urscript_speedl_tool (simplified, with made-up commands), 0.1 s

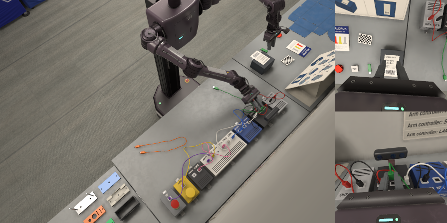R 450 1346 695, 61 41 -68, -74 1 -67, 15. L 558 1225 1081, 17 97 -18, -74 0 -67, 29. Base. Camera 1438, -9 88 46, 99 10 0

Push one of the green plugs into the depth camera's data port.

right: speedl(in_tool([0.000, 0.000, 0.000, 0.00, 0.00, 0.00]), a=5)
right: rq_move(255)
left: speedl(in_tool([0.000, 0.000, 0.000, 0.00, 0.00, 0.00]), a=5)
left: rq_move(188)
set_base([0.000, 0.000, 0.00])
